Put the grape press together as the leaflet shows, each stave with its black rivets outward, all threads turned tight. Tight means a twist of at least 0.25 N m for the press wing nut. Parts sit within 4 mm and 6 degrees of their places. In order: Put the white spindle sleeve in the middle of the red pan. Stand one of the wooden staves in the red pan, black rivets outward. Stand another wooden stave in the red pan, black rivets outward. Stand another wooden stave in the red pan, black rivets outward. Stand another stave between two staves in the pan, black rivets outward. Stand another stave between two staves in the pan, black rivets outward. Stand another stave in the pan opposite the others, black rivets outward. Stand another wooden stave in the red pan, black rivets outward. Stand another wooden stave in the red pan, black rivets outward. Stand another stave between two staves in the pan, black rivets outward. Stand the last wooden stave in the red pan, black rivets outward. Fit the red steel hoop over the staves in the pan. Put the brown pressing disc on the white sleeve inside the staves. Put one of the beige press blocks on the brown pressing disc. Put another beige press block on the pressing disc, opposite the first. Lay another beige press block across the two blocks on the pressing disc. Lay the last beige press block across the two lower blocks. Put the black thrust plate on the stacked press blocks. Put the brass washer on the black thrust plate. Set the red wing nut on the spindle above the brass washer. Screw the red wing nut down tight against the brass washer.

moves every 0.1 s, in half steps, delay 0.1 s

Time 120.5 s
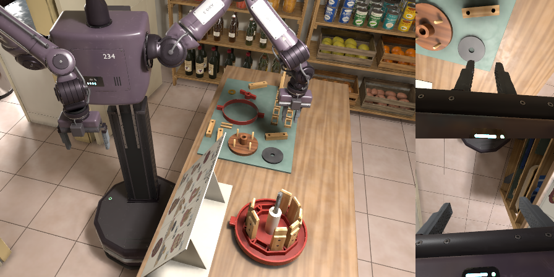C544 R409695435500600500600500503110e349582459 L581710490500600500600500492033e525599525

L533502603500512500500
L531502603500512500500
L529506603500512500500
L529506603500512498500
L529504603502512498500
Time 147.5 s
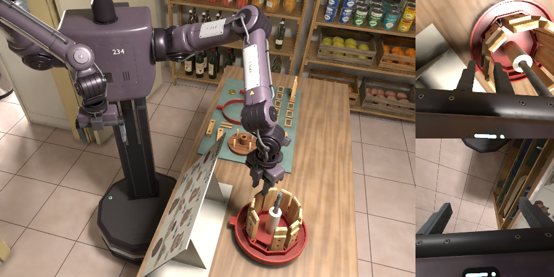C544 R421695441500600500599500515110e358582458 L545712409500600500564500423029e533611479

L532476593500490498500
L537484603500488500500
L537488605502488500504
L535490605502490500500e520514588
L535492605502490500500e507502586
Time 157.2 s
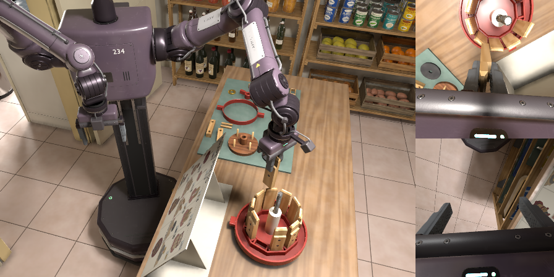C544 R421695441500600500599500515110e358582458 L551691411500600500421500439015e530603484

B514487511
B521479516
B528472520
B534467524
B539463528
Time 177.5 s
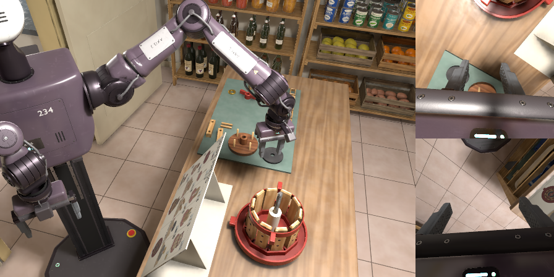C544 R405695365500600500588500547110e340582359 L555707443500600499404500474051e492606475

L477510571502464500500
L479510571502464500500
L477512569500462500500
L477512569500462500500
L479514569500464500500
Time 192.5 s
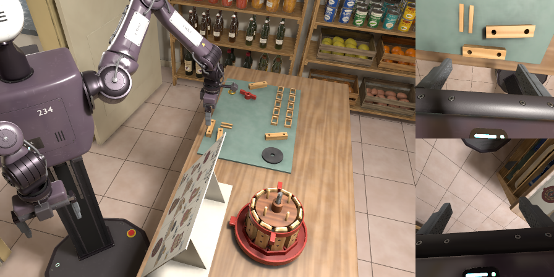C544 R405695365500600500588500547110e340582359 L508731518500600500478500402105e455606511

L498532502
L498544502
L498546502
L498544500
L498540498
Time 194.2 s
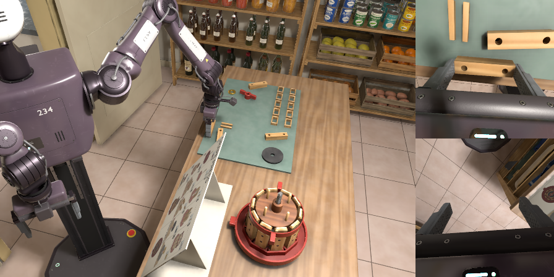C544 R405695365500600500588500547110e340582359 L508749518500600500478500402093e463617513

L498498500500500500490
hold
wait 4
L498478500e488490501
L500456498e478478500
L513446491
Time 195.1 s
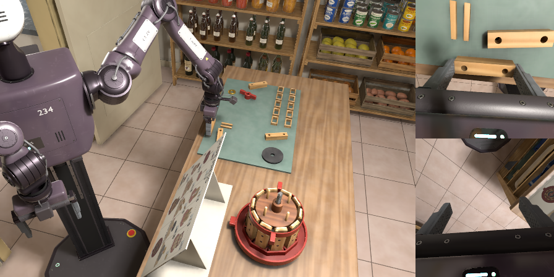C544 R406695365500600500588500547110e340582359 L508745518500600500478500402093e462616513

L532446480
L553448466
L566452455
L571454446
L570454440
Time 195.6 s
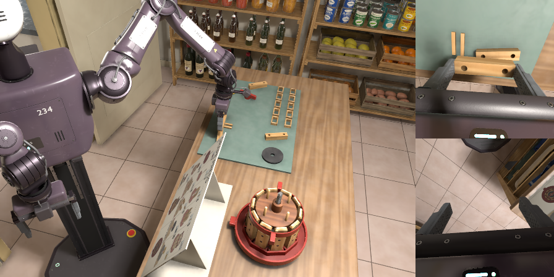C544 R406695365500600500588500547110e341582359 L521731509500600500478500402093e464610509

L566454437500502500500e536506480
L563454433
L559456431
L557458428
L556460424
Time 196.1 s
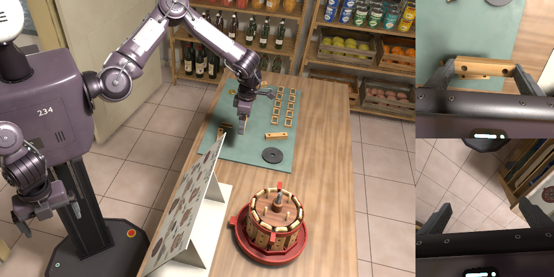C544 R405695365500600500588500547110e340582359 L540719491499600500477500403093e474611503

L552460422500502498500
L548460420
L543460417
L539462417
L535462418e544508445
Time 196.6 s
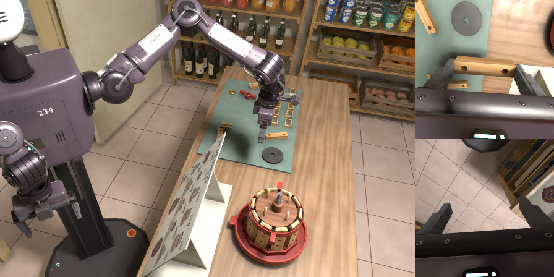C544 R405695365500600500588500547110e340582359 L554708468500600500477500403093e486613493

L533464414500502500500e542504437
L528464408e539502431
L524464405e530486420
L520466403e521476411
L516468402
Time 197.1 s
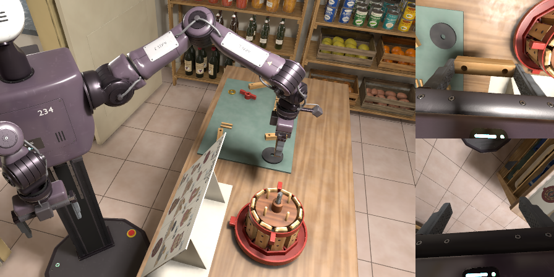C544 R406695365500600500588500547110e340582359 L564699443500600501476500403093e496613476

L509472400
L505476401498502498500
L503478399
L497482400500502500500
L491490400
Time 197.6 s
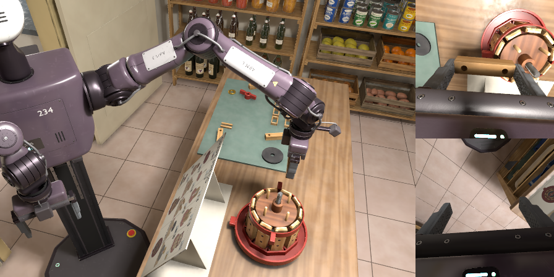C544 R405695365500600500588500547110e340582359 L567692414500600500475500403093e498609452

L486504403
L483518415
L486528443
L489534471498502500500
L493522489
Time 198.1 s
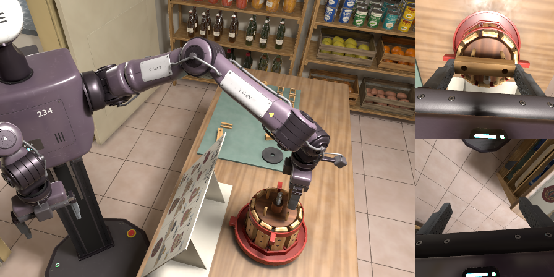C544 R405695364500600500588500547110e340582360 L564697392500600501474501403093e498612434

L496506500
hold
hold
hold
hold
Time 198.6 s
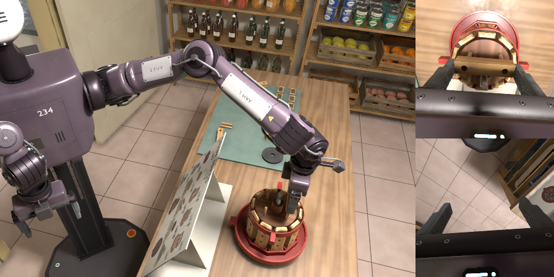C544 R405695365500600500588500547110e340582360 L564699391499600500474500404093e499614434

hold
hold
L494496501
L494496501
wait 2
L496510502
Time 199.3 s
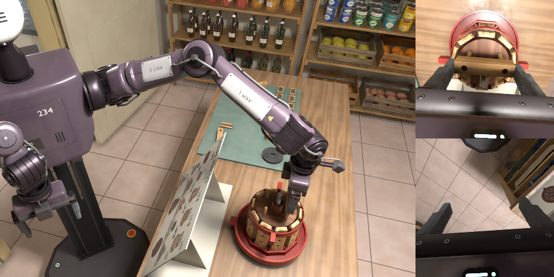C544 R405695365500600500588500547110e340582359 L564699391499600500474500404093e499614434

L496522502500498498500
L496522500
L496514500
L496514502
L496516502
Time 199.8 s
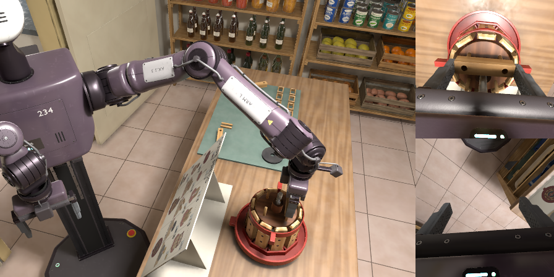C544 R406695365500600500588500547110e340582359 L564704391500600500475500403093e500615435

L496520500
L496524500
L496526502
L496524502
L496518502
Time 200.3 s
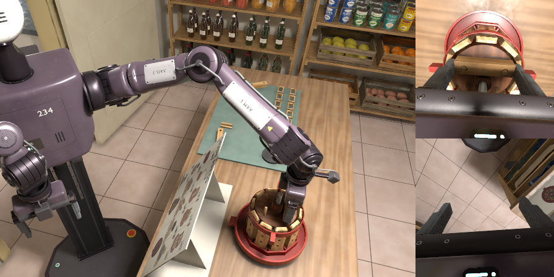C544 R405695365500600500588500547110e340582359 L564711391500600500475500403093e501618435

L496510502
L496504500
hold
hold
hold
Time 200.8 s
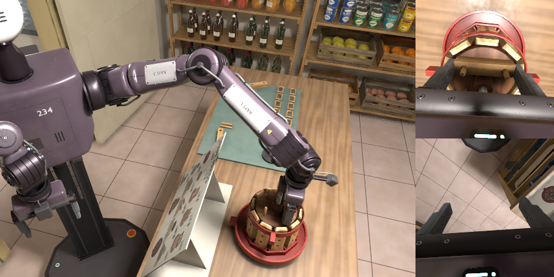C544 R405695365500600500588500547110e340582359 L564713391500600500475500403093e502620435

L496502502500502500511
hold
L496502502500500500500
hold
L496498500
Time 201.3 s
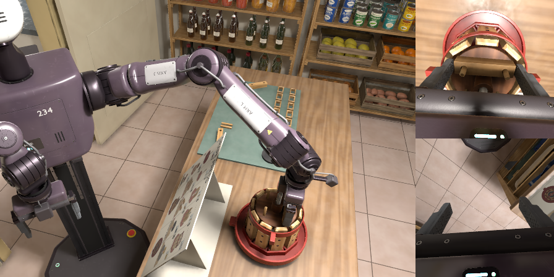C544 R405695365500600500588500547110e340582359 L564714391500600500474500403104e502620434

hold
L496486502
L496466502
L498450504
L503444514
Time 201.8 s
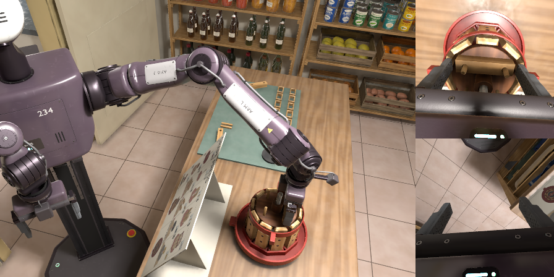C544 R406695365500600500588500547110e340582359 L564711391500600500474500403104e501618435

L510450537500498500500
L514466571500496500500
L510480595500496500500e506494560
L499490607500496500500
L487498606
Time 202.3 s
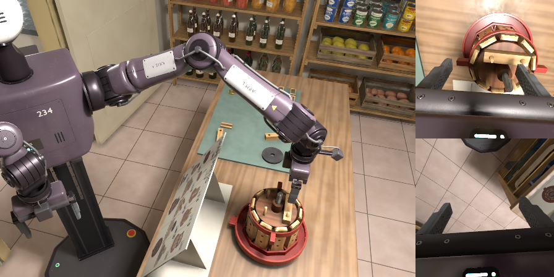C544 R405695365500600500588500547110e340582359 L567700405500600500476500403104e500613444

L477504603500498500500
L469506602502496500500
L462508599502496500500e481506588
L460510597e470492578
L456512597500496500500e463484570
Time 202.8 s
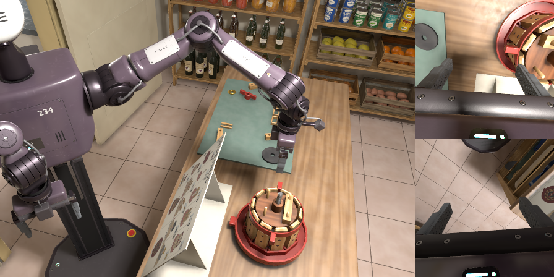C544 R405695365500600500588500547110e340582359 L561702434500600500479500402104e497613472

L452512598
L450516594502496500500
L448518592502496500500
L446520592500496502500
L443520591500496502500
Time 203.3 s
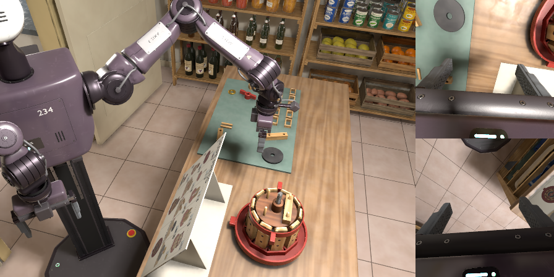C544 R405695365500600500588500547110e340582359 L549707460501600500482500402104e484609491

L441522587
L441524585500496500500
L440528583
L440532581500496500500
L438534579
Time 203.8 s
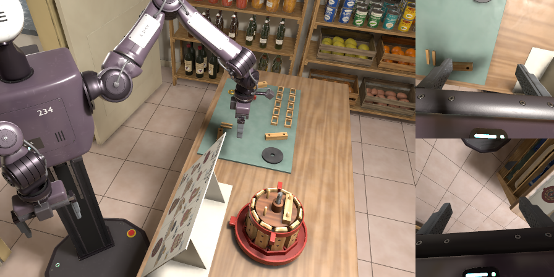C544 R405695365500600500588500547110e340582359 L533714484500600500485500401104e470604501

L441540573502496500500
L447548564
L457550549500498500500
L473546531
L486532516
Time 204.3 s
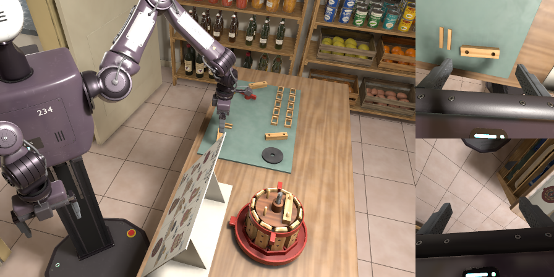C544 R405695365500600500588500547110e340582359 L518727502500600500488500401104e462605506

L492514505
hold
hold
L496498500500498498500
L498498502
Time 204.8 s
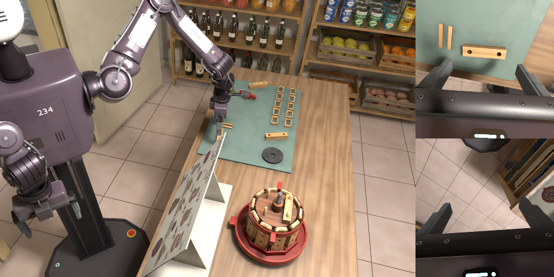C544 R405695365500600500588500547110e340582359 L517731504500600500489500401104e463607507

L498498502500500500500
L498506500
L498524500
L498538502
L500544502
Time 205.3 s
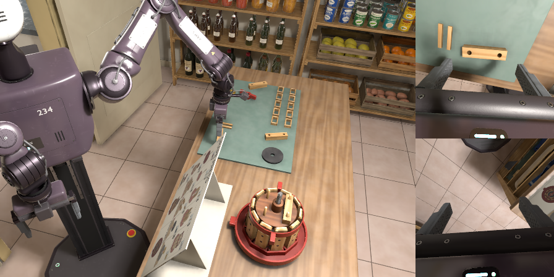C544 R405695365500600500588500547110e340582359 L517734504500600500489500401104e465608507

L500546502
L498544500
L496536500
L496528500
L498516502
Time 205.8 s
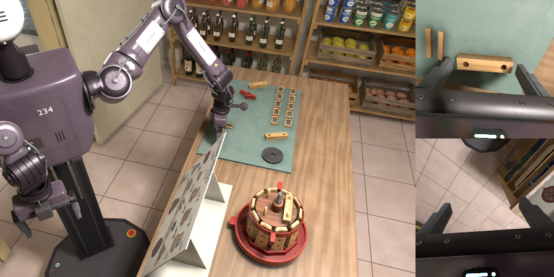C544 R406695365500600500588500547110e340582359 L517746504500600500489500401104e471615508

L498506500
hold
hold
L496498500500500500460
L498498500500500500460
L498498502500500500460
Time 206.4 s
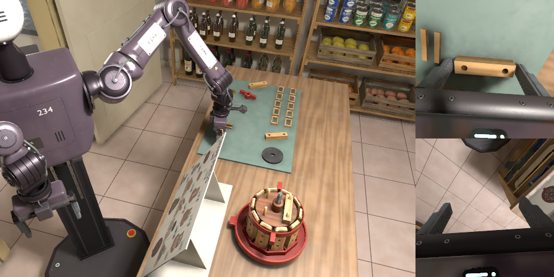C544 R405695365500600500588500547110e340582359 L517749504500600500489500401104e473617507

L498498502500500500460
L496498500500500500490
L496498500500500500490
L498498500500500500490
hold
hold
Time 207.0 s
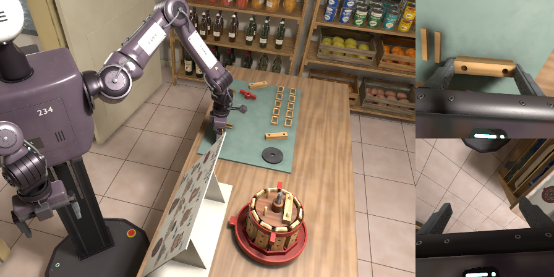C544 R405695365500600500588500547110e340582359 L517749504500600500489500401093e473617507

hold
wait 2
L498476500
L500454498
L509446489
L521444474500502500500
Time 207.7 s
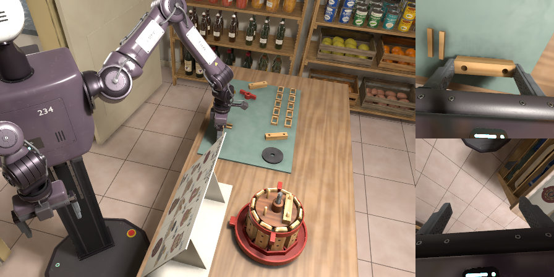C544 R406695365500600500588500547110e340582359 L518742504500600500489500401093e471614507

L539446456
L552448438500504500500
L553452428e525504485
L550452424500504500500
L546454421
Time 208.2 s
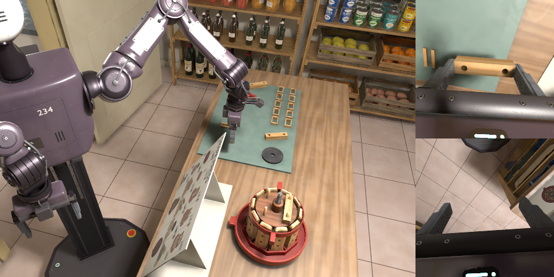C544 R406695365500600500588500547110e340582359 L531728488500600500486500401093e472610504

L542456419500504500500
L539458415
L537458412500504500500
L533460410498504500500
L530460408498504500500
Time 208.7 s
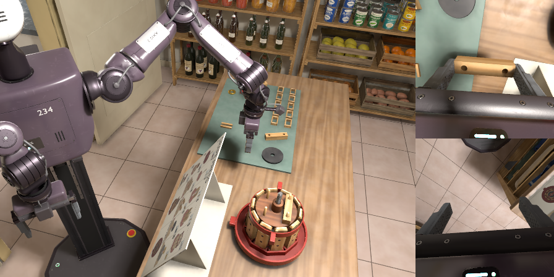C544 R405695365500600500588500547110e340582359 L543716464500600500483500402093e482612497

L526460409500504500500
L520462407e541512449
L516462406500504498500e535492436
L512462402e531486430
L509464400498504498500e524474421
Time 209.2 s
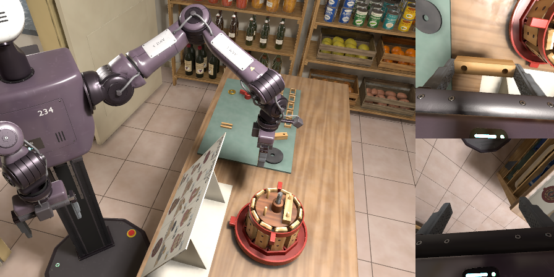C544 R406695365500600500588500547110e340582359 L550706438500600501479501402093e493615484

L505466401498504500500e517470414
L499468400500504500500
L493474398500504500500
L487480401498504500500
L484486411498504498500
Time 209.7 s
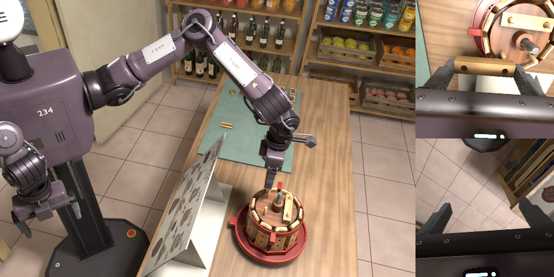C544 R405695365500600500588500547110e340582359 L550698407499600501476501403093e497607458

L485500433498504498500e507506449
L487510455e508514465
L492508481
L496500496
hold
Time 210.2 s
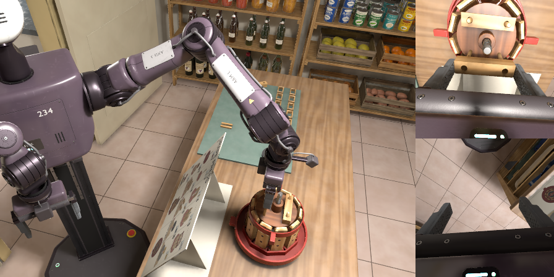C544 R405695365500600500588500547110e340582360 L548700396500600500474500403093e498609450

hold
L496510500500502500500
L496522500
L498522502
L498514502
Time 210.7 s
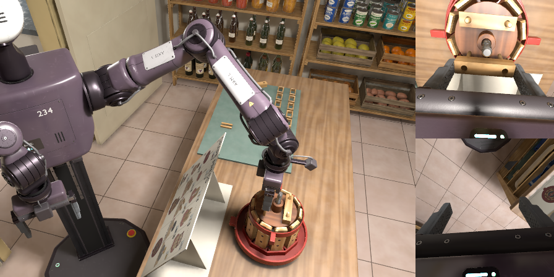C544 R405695365500600500588500547110e340582360 L548703396500600500474500404093e499610450

L496514502
L494516501
L496520500
L498524502
L498524502
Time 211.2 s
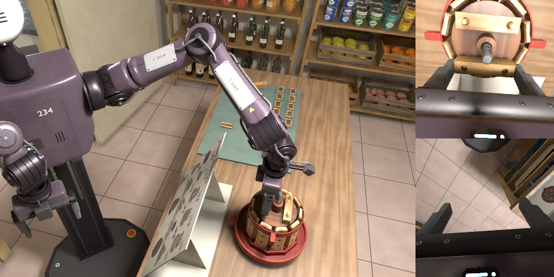C544 R405695365500600500588500547110e340582360 L548708395500600500474500404093e500612450

L496522502
L496518502
L496514502
hold
L496502500
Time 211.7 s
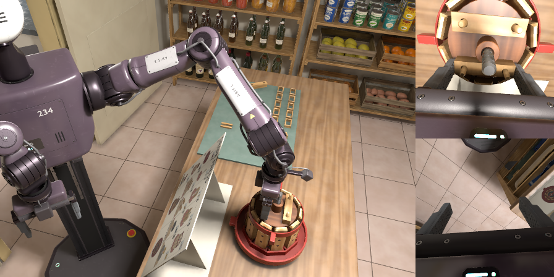C544 R405695365500600500588500547110e340582360 L548713396500600500474500404093e501614449

hold
hold
L498502500500500500511
hold
hold
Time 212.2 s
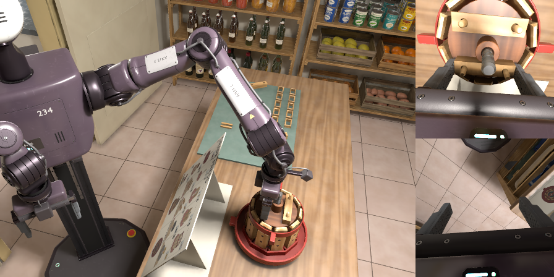C544 R405695365500600500588500547110e340582359 L548713396500600500474500404093e501614449

hold
L496498502
hold
L496486502
L496464500
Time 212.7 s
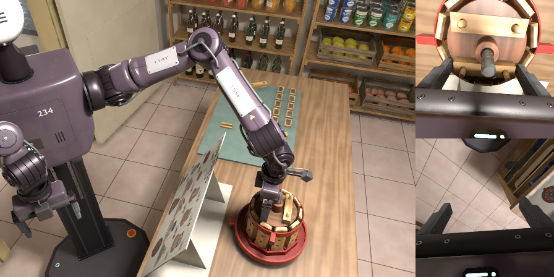C544 R405695365500600500588500547110e340582360 L548713396500600500474500404104e501614449

L497448506500496500500
L494446519500486500500
L494452537500476500500
L496466557500468500500
L496480571500466500500
